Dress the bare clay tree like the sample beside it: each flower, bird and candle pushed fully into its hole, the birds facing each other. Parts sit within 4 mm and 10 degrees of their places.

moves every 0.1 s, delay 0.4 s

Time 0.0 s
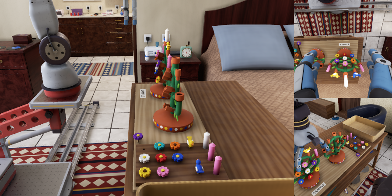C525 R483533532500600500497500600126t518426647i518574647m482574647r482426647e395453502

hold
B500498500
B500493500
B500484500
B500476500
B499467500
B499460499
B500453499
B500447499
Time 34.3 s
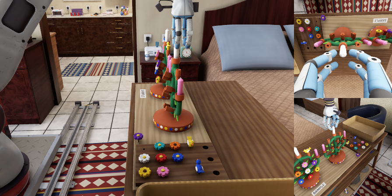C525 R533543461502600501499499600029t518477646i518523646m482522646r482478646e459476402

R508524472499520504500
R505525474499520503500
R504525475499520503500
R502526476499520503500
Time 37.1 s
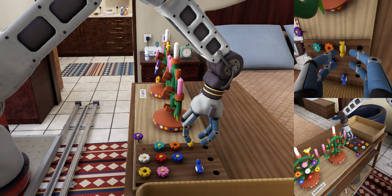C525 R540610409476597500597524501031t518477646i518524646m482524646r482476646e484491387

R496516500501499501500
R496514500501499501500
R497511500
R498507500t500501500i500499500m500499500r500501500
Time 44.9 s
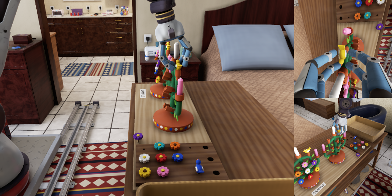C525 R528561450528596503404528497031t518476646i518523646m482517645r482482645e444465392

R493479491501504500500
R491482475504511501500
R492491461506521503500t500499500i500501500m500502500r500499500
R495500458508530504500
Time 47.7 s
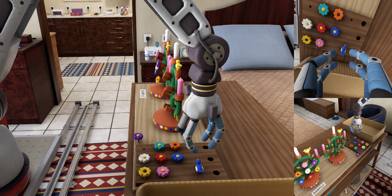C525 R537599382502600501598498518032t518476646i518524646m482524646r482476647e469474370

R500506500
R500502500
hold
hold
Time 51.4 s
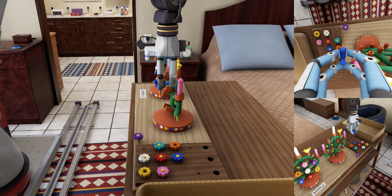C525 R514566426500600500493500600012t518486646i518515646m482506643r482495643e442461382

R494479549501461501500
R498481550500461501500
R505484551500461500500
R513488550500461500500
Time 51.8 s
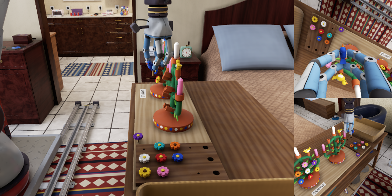C525 R509556445500600500441500581012t518486646i518515646m482506643r482495643e440462388

R524493547501462501500
R532498543501465501500
R536504534501473500500
R534507525500483500500
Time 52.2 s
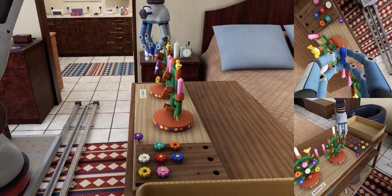C525 R511549465500600499408500538012t518486646i518515646m482506643r482495643e445468400

R524510514500492500500
R513512507
R504510501501500499500
R502508500
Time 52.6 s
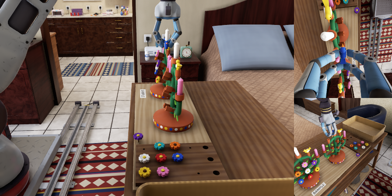C525 R524549479499600499400499500012t518486646i518515646m482506643r482495643e458482413

hold
R500501500
hold
hold
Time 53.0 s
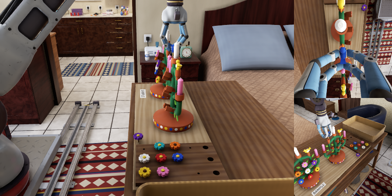C525 R527554481499600500400499498012t518486646i518515646m482506643r482495643e461486415

hold
R500502500501500499500
R501505500501500498500
R501506500501500498500
R500506500
R500505500
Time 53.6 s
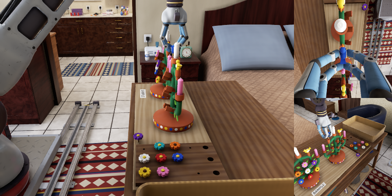C525 R527554481499600500400499498012t518486646i518515646m482506643r482495643e460485415

R500505500
R500505500
R500504500
R500505500
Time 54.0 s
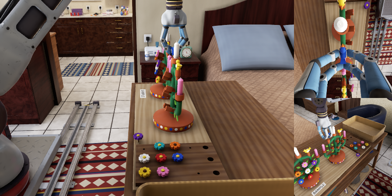C525 R528556481501600501400501498012t518486646i518515646m482506643r482495643e460484414

R500505500
R500505500
R500505500
R500505500
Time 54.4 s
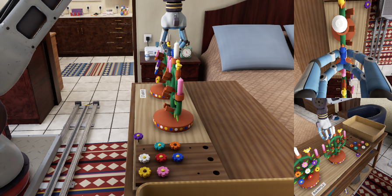C525 R528558481502600501400502498012t518486646i518515646m482506643r482495643e460485414

R500505500
hold
R500502500
hold
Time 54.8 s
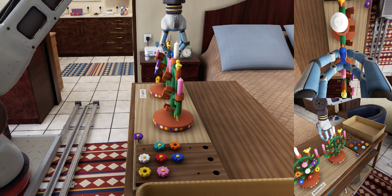C525 R528560481501600501400502498012t518486646i518515646m482506643r482495643e460485415

hold
Rt500509496i500487495m500493497r500507497
Rt500503499i500496499m500498499r500502499
Rt500499500i500501500m500501500r500499500
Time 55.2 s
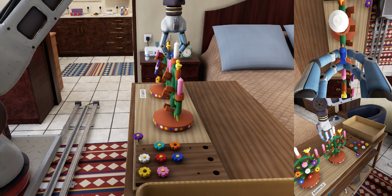C525 R528561481502600501400502498012t518486646i518514646m482506643r482495643e460485415

hold
Rt500499500i500501500m500501500r500499500
Ri500501500m500501500
Rt500497500i500503500m500503500r500497500
Rt500493500i500507500m500509502r500490502
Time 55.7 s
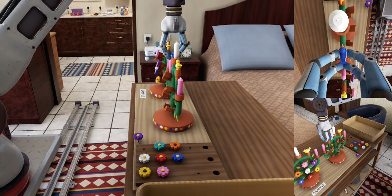C525 R528561481502600501400502498015t518484646i518516646m482508643r482493643e460485415

Rm500511502r500487502
Rt500496500i500504501m500511503r500488503
hold
Rm500504501r500496501
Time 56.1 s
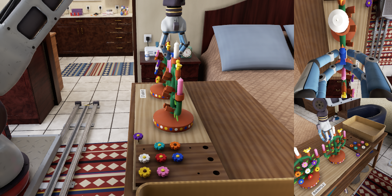C525 R528561481501600501400502498022t518481646i518519646m482511643r482490643e460485415

R500497500m500502501
R500487500
R496477498r500499500
R483470492500503500500m500501500
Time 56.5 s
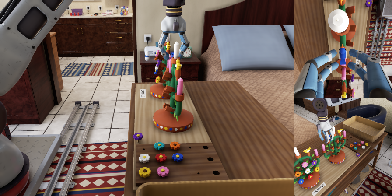C525 R528561481502600501400502498030t518477646i518523647m482521646r482479646e460485415

R470470483500507500500i500501500r500499500
R464479474500513500500
R465492467500518500500
R469503462500520501500
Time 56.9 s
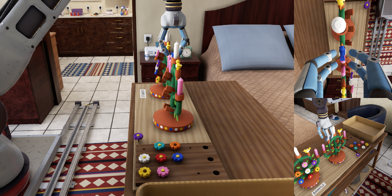C525 R525554480502600501400502499030t518477646i518523647m482522647r482478646e458482413

R475509458500520501500
R483515457500520501500
R488518457500521501500
R493522457500521501500
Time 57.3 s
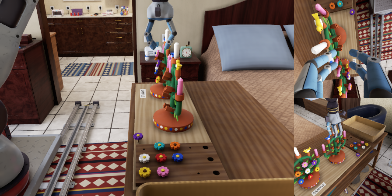C525 R511549468502600501402502522031t518477646i518524647m482523647r482477646e445469401

R496525458500520501500
R499526459500520500500
R500527460500520500500
R502528460500521501500
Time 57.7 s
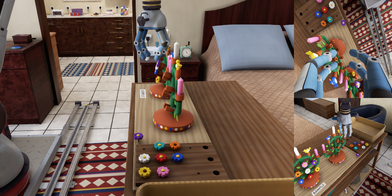C525 R506556450501600501413500549031t518477646i518524647m482523647r482477646e439462390

R503530461500521501500
R504530462499520500500
R505531463499520500500
R506532464500520501500
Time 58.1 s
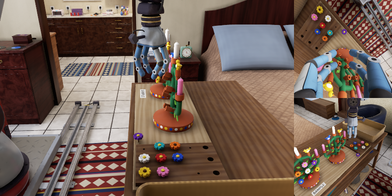C525 R506567434501600502430499571031t518477646i518524647m482523647r482477646e438460384

R506533465500520501500
R506534466499520500500
R506535468499521500500
R506537469500521500500
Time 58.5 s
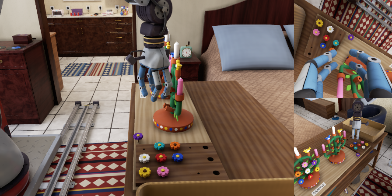C525 R508580419500600501453499588031t518477646i518524647m482523647r482477646e442461381

R506539472500520500500
R505542476500516500500
R504541482499511500500
R502533490499506500500
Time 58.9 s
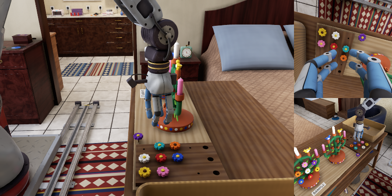C525 R510594406500600501481499598031t518477646i518524647m482523647r482477646e450464379

R501522496
R500513499
R500508500
hold
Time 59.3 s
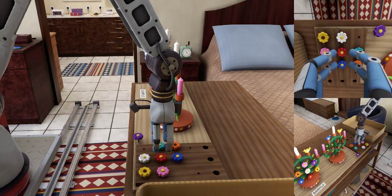C525 R512610398499600500498500600031t518477646i518524647m482523647r482477646e461470380

hold
hold
R499507500
R498513501501500501500
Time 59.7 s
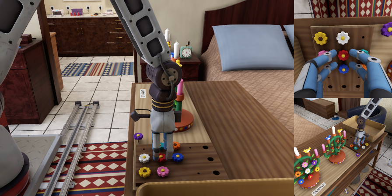C525 R512614398500600500498500600031t518477646i518524647m482523647r482477646e464472381

R499515501
R500510500
hold
hold
hold
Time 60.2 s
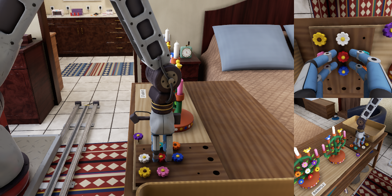C525 R512617398499600501498499600031t518477646i518524647m482523647r482477646e467474382

Rt500503500i500496499m500496500r500503500
Rt500507500i500492499m500493500r500506500
Rt500510500i500489500m500490500r500509500
Ri500492500m500496500r500508500
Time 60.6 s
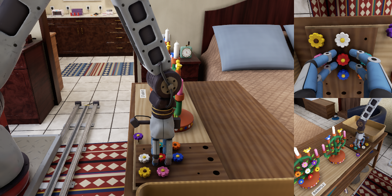C525 R512619398499600501498499600031t518477646i518524647m482523647r482477646e468475382

Rt500503499i500495498m500494498r500506498
Rt500506497i500491496m500488495r500510496
Rt500509495i500485493m500482492r500515493
Ri500487494
R499496500t500506497i500491496m500490496r500510496
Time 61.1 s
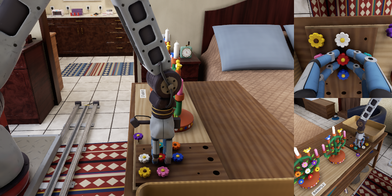C525 R512619398499600501498499600013t518486647i518515647m482517647r482484647e468475382

R499487500i500492497
R498479505501500497500
R497475514504500493500
R495477523508501489500
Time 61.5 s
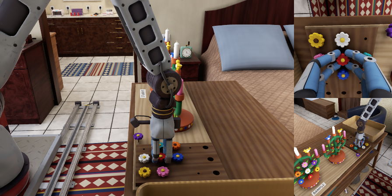C525 R512619398499600501498499600009t519487645i518512645m482513645r482486645e467474382

R494483527510502486500
R494489526510503485500m500489496r500511496
R494492525508503485500
R495494525507503485500t499507497i500490496r500512495
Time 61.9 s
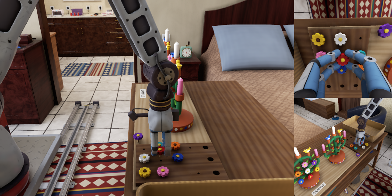C525 R511611402505600505498496600009t519487645i518512645m482513645r482486645e458468381

R494494529505502484500m500488495r500513495
R494494532505501482500
R493494535503501481500i500489496m500487495
R494496536501500480500
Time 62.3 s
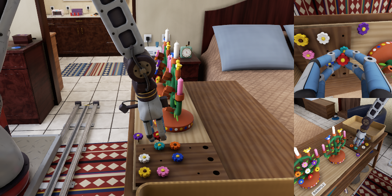C525 R509606413526595516499484599009t519487645i518512645m482513645r482486645e450465383

R494497535498500480500t499508497i500489495r500514494
R495498533497500480500i500488495m500486494
R495498532496500480500t499509496i500487494m500485493r500516493
R496499532495500481500
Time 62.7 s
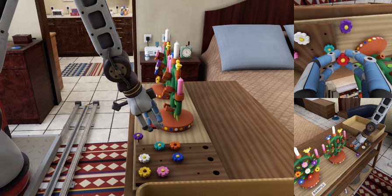C525 R507604426549585520497479598009t519487645i518512645m482513645r482486645e445465392

R496499531494501481500
R497500529494502481500
R497501528494503481500
R497501528494503481500
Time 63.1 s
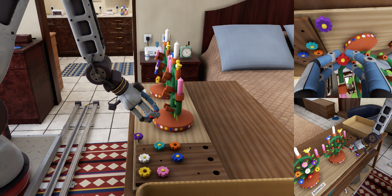C525 R506603439570569516492485599009t519487645i518512645m482513645r482486645e442471408

R498501529496504483500
R499501528497504486500
R504502522499502491500
R508504513500501496500
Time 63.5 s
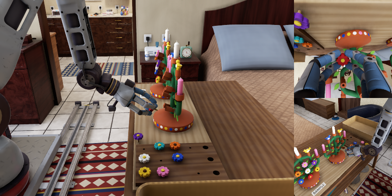C525 R505603451586550508493496600009t519487645i518512645m482512645r482486645e439482426

R510504505
R507503502
R504501500
Ri501488495m501485494r501516493
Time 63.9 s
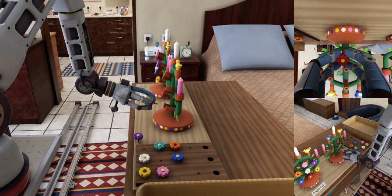C525 R506603460593535503497501600009t519487645i518512645m482512645r482486645e437490435

hold
hold
R501500500500500499500
R503502501
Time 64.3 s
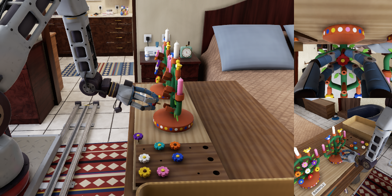C525 R508604461594535503497501600009t519487645i518512645m482512645r482486645e439491436

R504503502
R505503502
R505503502500499499500
R505504501
R504503501
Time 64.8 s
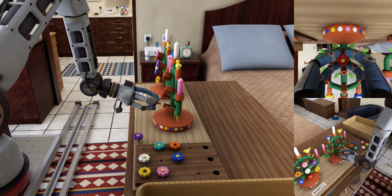C525 R509604461594534503497501600009t519487645i518512645m482513645r482486645e439492436

R504502501
R505501500
R505502500
R505502500
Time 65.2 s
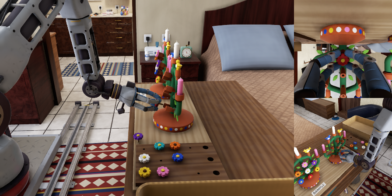C525 R511606462594533503496501600009t519487645i518512645m482513645r482486645e441494437

R505502501
R505501500
R505501500
R505502500
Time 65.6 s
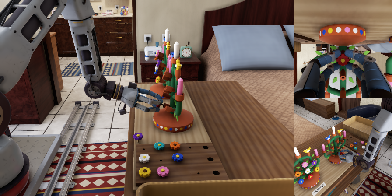C525 R513606462594534503496501600008t519487645i518512645m482513645r482486645e442495437

R505502501
R505501500
R504501500i501489495m501485493r501516492
hold
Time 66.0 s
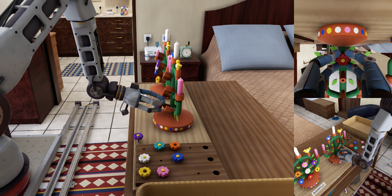C525 R515607462594534503496501600008t519487645i518512645m482513645r482486645e444495437

hold
R500500500
Ri501488496m501485494r501516494
hold
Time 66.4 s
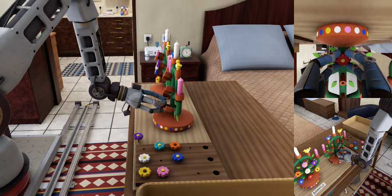C525 R516608462594534503496501600008t519488645i518512644m482513645r482487645e445496437

hold
R500500500
hold
hold
Ri501488495m501484493r501516493
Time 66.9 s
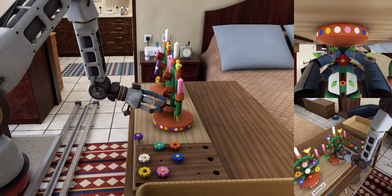C525 R516608462594534503496501600009t519488645i518512645m482513645r482487645e445496437

hold
Rt500504499i501494498m501492497r501508497
Rt500501500i500499500m500499500r500501500
Rt500499500i500501500m500501500r500499500
hold
Rt500499500i500501500m500501500r500500499
Rt500499500i500501500r500499500
Rt500495500i500506500m500505500r500495500
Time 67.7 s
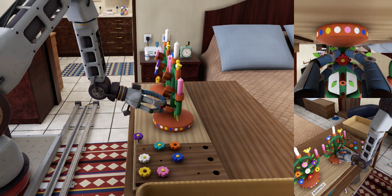C525 R516607462594533503496501600010t519487645i518513645m482514646r482485646e445496437

Rt499492501i500508501m500508501r500493501
Rt499491501i500509501m500509500r500492501
Rt499495501i500505501m500505500r500496501
R495498500t500499501i500502501
R485494499
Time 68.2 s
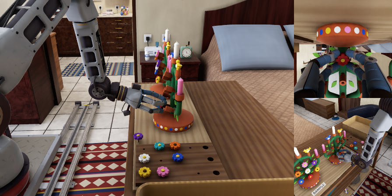C525 R516608462594533503496501600017t519483645i518517645m482517646r482482645e445496437

R480491489500499504500m500499500r500501500
R484492472500497510500
R492493460501496515500t500499500m500500501r500499500
R497496458503496519500i500501500r500499500
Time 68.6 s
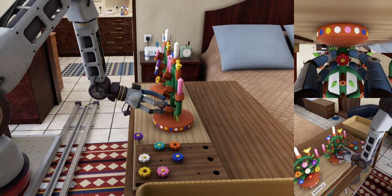C525 R515607462594533503496501600030t518477647i518523647m482523646r482477646e443495437

R499498460504497520500
R501500460505498521500
R500501460505498521500
R500501458504499521500
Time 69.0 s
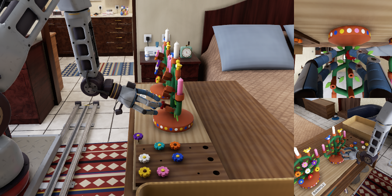C525 R509604451588547508492499600030t518477647i518523647m482523647r482477646e443482424

R499502457503500521500
R499503456502501521500
R497504455501501521500
R496504455500501521500
